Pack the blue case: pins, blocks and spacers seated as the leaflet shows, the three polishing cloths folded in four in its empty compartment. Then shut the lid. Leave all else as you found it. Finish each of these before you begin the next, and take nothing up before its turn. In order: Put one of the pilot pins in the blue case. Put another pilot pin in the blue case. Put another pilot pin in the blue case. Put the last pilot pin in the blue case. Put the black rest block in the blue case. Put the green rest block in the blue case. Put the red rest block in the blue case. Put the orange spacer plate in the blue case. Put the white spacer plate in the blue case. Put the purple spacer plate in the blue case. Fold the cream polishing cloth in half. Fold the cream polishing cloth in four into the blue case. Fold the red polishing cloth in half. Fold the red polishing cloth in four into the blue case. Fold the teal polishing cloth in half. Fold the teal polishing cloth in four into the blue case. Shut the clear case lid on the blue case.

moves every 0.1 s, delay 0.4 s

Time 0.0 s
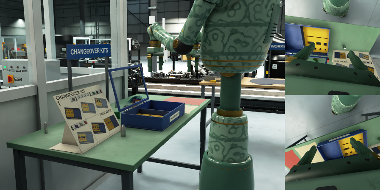C510 R576545702501600501449501414110e645506695 L515540652500600501449501414110e544504588

hold
R500501500e501498506 L500501500
R500506500e504495518 L500506500e500506500
R501512500e505495525 L500512500e500512500
R501518500e504499525 L500518499e500518500
R500522500e502503522 L500522500e499521499
R500526500e501506518 L500527500e498522498
R500524499e501509514 L500524500e499522498
R501521499e500511511 L500521499e500522500
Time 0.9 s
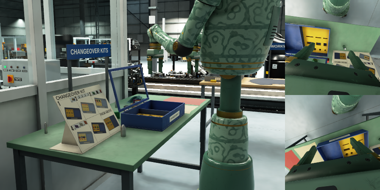C510 R576547702501600501449501414110e647504701 L515542652500600501449501414110e544506588

R501520500e500512510 L501520500e501522500
R501521500e499512509 L501521500e500522500
R500521500e498513509 L500521500e500521500
R500521499e498513508 L500521499e500521500
R500519499e498513508 L500519499e501521501
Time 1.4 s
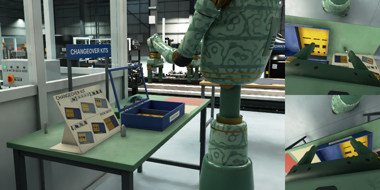C510 R576561702501600501449501414110e647508710 L514556652500600501449501414110e543518588

R500520500e498514507 L500520500e500521500
R501520500e498514507 L500521500e500521500
R500519500e498514507 L500520500e500521500
R500520500e498513507 L500520500e500521500
R500520500e498513507 L500519500e500521501
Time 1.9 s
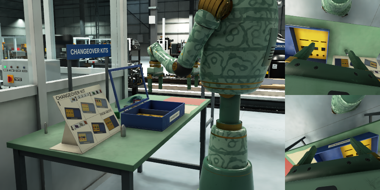C510 R576573702501600501449501414110e646515714 L515568652500600501449501414110e543529588

R500519500e497513508 L500519499e500522501
R501517500e497512509 L501517500e501522502
R501513499e497509509 L501513500e503520503
R500507500e497502508 L500507500e502512502
R500502500e498498505
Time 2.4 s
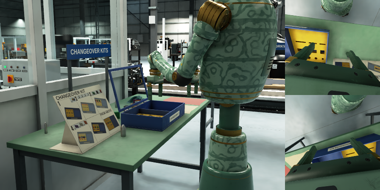C510 R576584702500600501449501414110e646523718 L515579652500600501449501414110e543541588

hold
hold
hold
Le496499497
Le488498494
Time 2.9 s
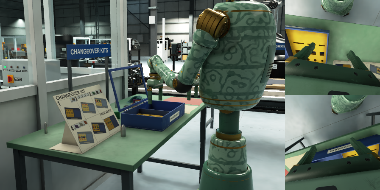C510 R576588702500600501449501414110e644526722 L515583653500600501449501414110e544549589

Le484497492
hold
hold
hold
B500500499
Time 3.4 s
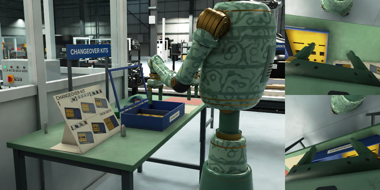C510 R576588702500600501449501414110e644525722 L515583653500600501449500414110e542548588

B502502494
B505505485
B507508474
B510510463
B513513453
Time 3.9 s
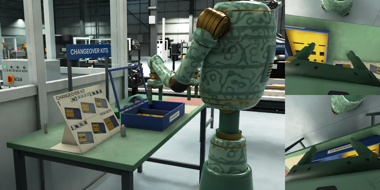C510 R576588702500600501448501414110e644525722 L515583653500600501449501414110e539548587

B516516445
B519518437
B521519431
B522521426
B523522422
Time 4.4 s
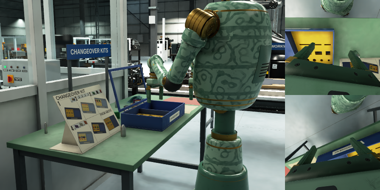C510 R582588703500600501438501422110e651525715 L515583662500600501438501421110e532548592

B524522419
B524522419
L500500500 B524522420
B523522422
B522521426
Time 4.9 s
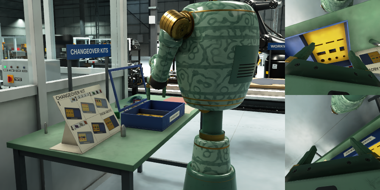C510 R594588703500600500419501441110e664525697 L518583682500600501419501441110e517548609

B520519431
B518518437
B516516445
B514513454
B511510463
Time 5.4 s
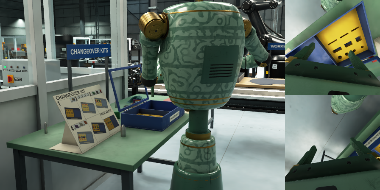C510 R605588701501600500407501464110e672525674 L527583699500600500407501464110e506548632

B507508473
B504505484
hold
hold
hold
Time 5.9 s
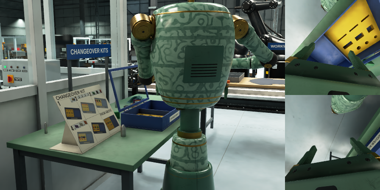C510 R614588696501600500401501484110e673525657 L536583711501600500401501483110e502548649

L495501494501498501460
L488503488502496501460
L482505482503493501460
L477506476504491502500
L472507471504489503500
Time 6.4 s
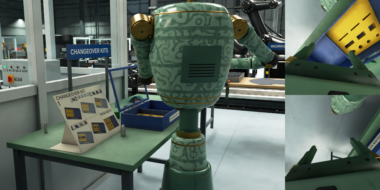C510 R614588696501600500401501486110e673525655 L537583712500600501401500485109e502548651

L469508468504488504500
L468509467505487504500
L467509466505487504500
L467509466505487503500e470505460
L467509466505488503500e467501461
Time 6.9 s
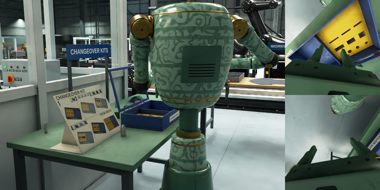C510 R614588696501600500401501486110e673525655 L526586700497600507405499469056e496555638

L467509467505488504500e468498461
L467509467505487504500e469494461
L467509466505487503500e468490461
L467509466505487503500e467486461
L467509466504488503500e467482463
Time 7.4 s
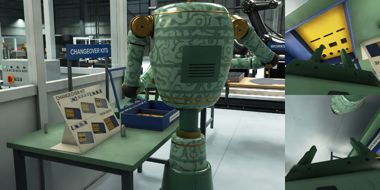C510 R614588696501600500401501486110e673525655 L510591684489598515414498450056e481559616

L468509466504489503500e467478465
L469510465503491503500
L471511464503493502500
L473512463502496501500
L474512463501498501500
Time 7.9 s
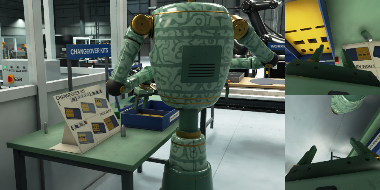C510 R614588696501600500401501486110e673525655 L490596664478595520429499429056e464553595

L476511465e471465484
L480510469e475468490
L485508476e483476494
L490506483e489484496
L495503491
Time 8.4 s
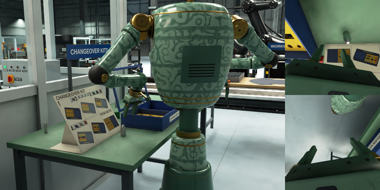C510 R614588696501600500401501486110e673525655 L476602644474594522436500423056e447536579

L498501497
hold
hold
L500504500
L500510500
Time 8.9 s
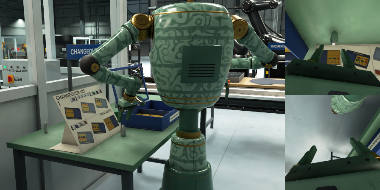C510 R614588696501600500401501486110e673526655 L470606635473594522436500423056e438525575

L499516500
L499519500
L499521499
L500521499
L500517499
L500511500
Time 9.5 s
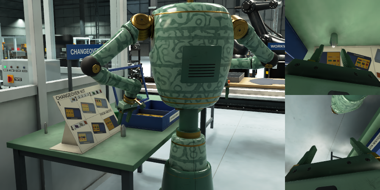C510 R614588696501600500401501486110e673526655 L470610635473594522436500423056e439527575

L499506500
L500502500
hold
hold
L500499500500499500460
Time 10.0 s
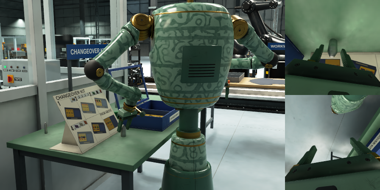C510 R614588696501600500401501486110e673526655 L469619635473594522436500423056e443531576

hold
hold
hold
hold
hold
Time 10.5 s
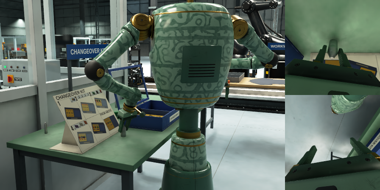C510 R614588696501600500401501486110e673526655 L469620635473594522437500422029e443531576

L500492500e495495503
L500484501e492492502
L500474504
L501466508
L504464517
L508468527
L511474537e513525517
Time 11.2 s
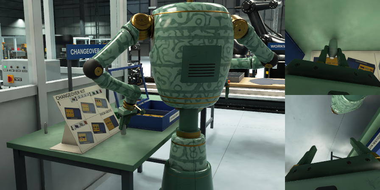C510 R614588696501600500401501486110e673525655 L469617635474594522437500422029e441530576

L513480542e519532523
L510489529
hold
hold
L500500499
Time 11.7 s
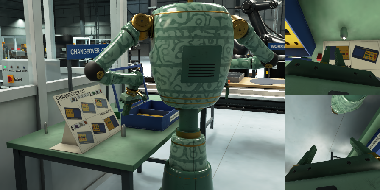C510 R614588696501600500401501486110e673525655 L473599649473594522437500422016e442533580

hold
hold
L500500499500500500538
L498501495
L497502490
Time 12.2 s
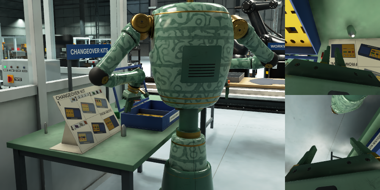C510 R614588696501600500401501486110e673525655 L475597653473594522437500422016e446539584

L495504484
L494505479
L492507475
L492509473
L492515476
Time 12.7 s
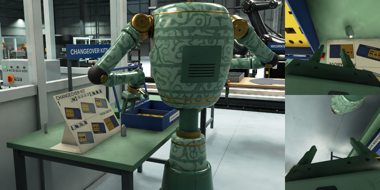C510 R614588696501600500401501486110e673525655 L474598651473594522437500422054e445537582

L494522481
L497527488e500500500
L499529495
L500528499
L500524500
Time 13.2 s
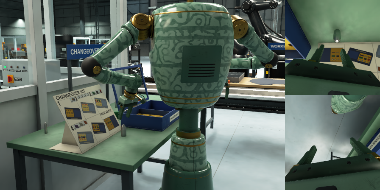C510 R614588696501600500401501486110e673525655 L470604638473594522437500422054e439527576

L500518500500501499500
L500513499
L500507500500500500500
hold
hold
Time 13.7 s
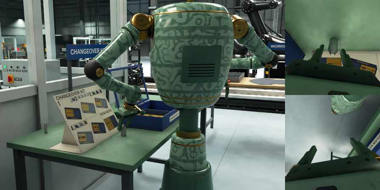C510 R614588696501600500401501486110e673525655 L469619636473594521437500422054e442531576

hold
L500500500500500500460
L500500500500500500460
L500499500500500500460
L500499500500500500490
L500499500500500500490
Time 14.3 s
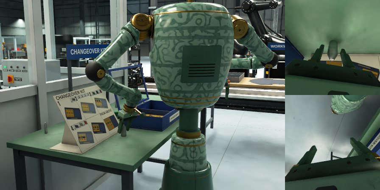C510 R614588696501600500401501486110e673525655 L470621636474594521437500423054e443532577

L500499500500500500490
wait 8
L500498500
L500497500
L500496499
L500496499
L500496500
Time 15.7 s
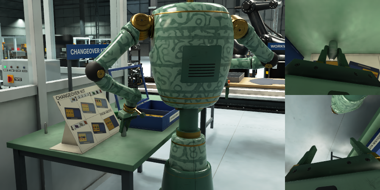C510 R614588696501600500401501486110e673525655 L470621636474594521437500423029e443532577

L501496500
L501497500
L500496500
L500497500
hold
